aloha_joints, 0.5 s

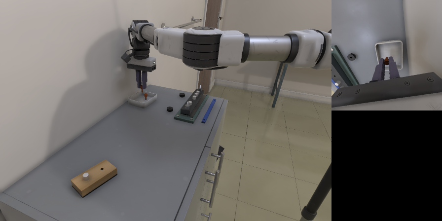R joints -40 88 90 70 92 90 47, 867 49 87, 0 0 -100, 98 21 0, 12. Torso joints 647. Base. Camera 322 676 419, 49 -73 -48, -82 -57 3
[-0.691, 1.537, 1.568, 1.226, 1.602, 1.564, 0.828, 0.11, 0.647, 0.000, 0.000, 0.000]

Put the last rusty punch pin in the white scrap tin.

[-0.688, 1.513, 1.586, 1.219, 1.622, 1.537, 0.832, 0.00, 0.647, 0.000, 0.000, 0.000]
